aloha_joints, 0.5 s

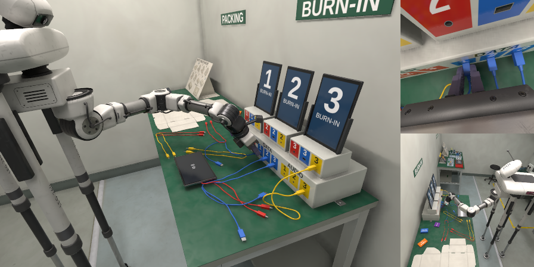R joints -41 85 92 101 -56 -74 -65, 861 -86 48, 52 0 -85, 0 -100 0, 14. Torso joints 600. Base. Camera 457 -784 546, 22 87 -45, 95 -29 -10
[-0.711, 1.481, 1.605, 1.757, -0.982, -1.297, -1.126, 0.12, 0.600, 0.000, 0.000, 0.000]

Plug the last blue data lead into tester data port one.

[-0.712, 1.472, 1.605, 1.754, -0.953, -1.282, -1.133, 0.00, 0.600, 0.000, 0.000, 0.000]
